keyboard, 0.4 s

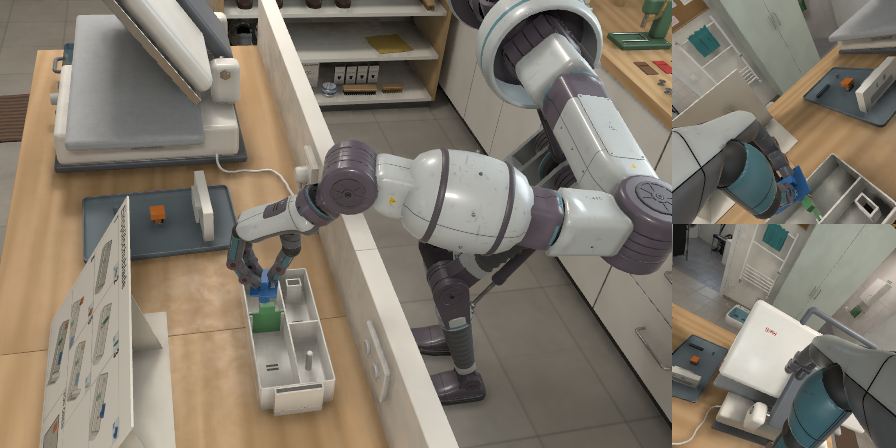R -79 480 1443, 0 100 0, -100 0 -8, 119, tips 21 -14 152, 30 130 154, 6 130 155. L -46 811 856, -1 100 0, 100 1 -5, 6, tips 22 -44 152, 29 -70 154, 6 -70 154. Base. Camera 956, 6 63 77, 100 -9 0

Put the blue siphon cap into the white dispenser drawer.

L> d64 f7 s58 q14 x6
